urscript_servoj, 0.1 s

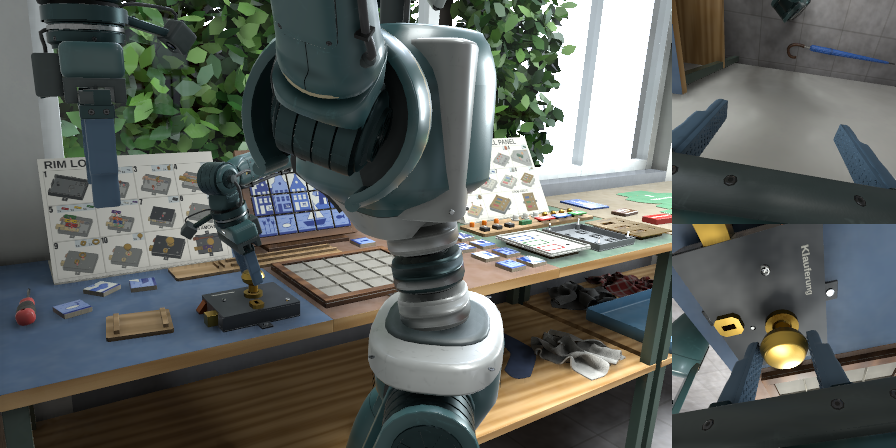R joints 65 50 -89 116 -107 97 21, 333 -236 77, -20 -22 -95, 72 -70 1, 46. L joints 18 128 4 137 133 -79 78, 252 299 359, -1 -1 -100, -64 76 0, 110. Torso joints 446. Base. Camera -84 737 452, 24 -94 -25, -97 -25 2
servoj([1.1351, 0.8750, -1.5510, 2.0192, -1.8596, 1.7008, 0.3747]) # right
rq_move(149) # right
servoj([0.3091, 2.2387, 0.0680, 2.3910, 2.3215, -1.3831, 1.3589]) # left
rq_move(0) # left
set_torso([0.446])
set_base([0.000, 0.000, 0.0000])

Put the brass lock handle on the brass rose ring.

servoj([1.1229, 0.8707, -1.5583, 2.0068, -1.8743, 1.6872, 0.3701]) # right
rq_move(172) # right
